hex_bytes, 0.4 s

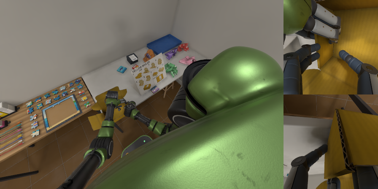R -147 901 390, -42 86 30, -64 -5 -76, 5, tips 0 -13 145, 12 13 145, -12 6 143. L -186 851 387, 38 88 29, -76 48 -44, 41, tips 0 27 145, 12 -31 147, -12 -32 147. Base. Camera 926, 0 86 51, 100 0 0

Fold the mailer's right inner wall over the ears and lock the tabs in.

800800800800800800FFF80080080080080080080080080080C8287FA76E7EF7FCD0080080080080082A8008008387EF800800800
